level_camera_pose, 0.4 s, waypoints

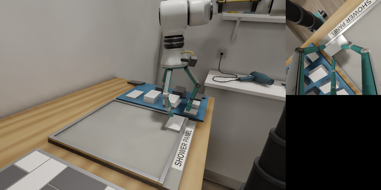R 134 240 524, 18 98 -1, -98 18 6, 63, tips 0 -38 200, 33 19 199, -33 19 199. Base. Camera 303, 3 36 93, 100 -8 0
R533560381518598499402518506063t500500500i500500500m500500500 B500500500

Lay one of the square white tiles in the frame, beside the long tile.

R538559386512599508416514448064i501501500m499500500
